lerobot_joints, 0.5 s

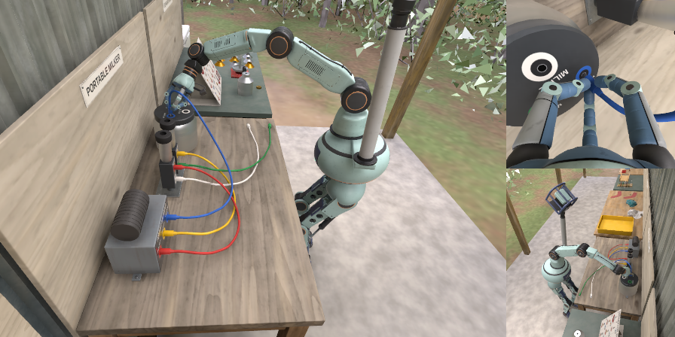R joints 0 51 53 48 59 -79, 719 164 1024, 27 64 -72, 44 58 68, 10, tips 0 -9 144, 13 8 146, -14 5 145. Torso joints 288. Base. Camera 215 1187 1607, 10 -77 -63, -98 -20 8
{"j1.pos": -0.3, "j2.pos": 51.4, "j3.pos": 53.4, "j4.pos": 48.4, "j5.pos": 58.7, "j6.pos": -79.1, "grip.pos": 7, "thumb_x.pos": 0.0, "thumb_y.pos": -8.9, "thumb_z.pos": 143.7, "index_x.pos": 13.4, "index_y.pos": 7.8, "index_z.pos": 145.6, "middle_x.pos": -13.6, "middle_y.pos": 5.1, "middle_z.pos": 145.2, "t1.pos": 287.8, "forward.pos": 0.0, "left.pos": 0.0, "turn_left.pos": 0.0}

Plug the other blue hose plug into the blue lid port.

{"j1.pos": -0.4, "j2.pos": 52.4, "j3.pos": 53.0, "j4.pos": 48.5, "j5.pos": 58.4, "j6.pos": -79.3, "grip.pos": 0, "thumb_x.pos": 1.0, "thumb_y.pos": -7.9, "thumb_z.pos": 143.9, "index_x.pos": -10.5, "index_y.pos": 2.6, "index_z.pos": 132.6, "middle_x.pos": 8.5, "middle_y.pos": 1.1, "middle_z.pos": 134.2, "t1.pos": 287.6, "forward.pos": 0.0, "left.pos": 0.0, "turn_left.pos": 0.0}
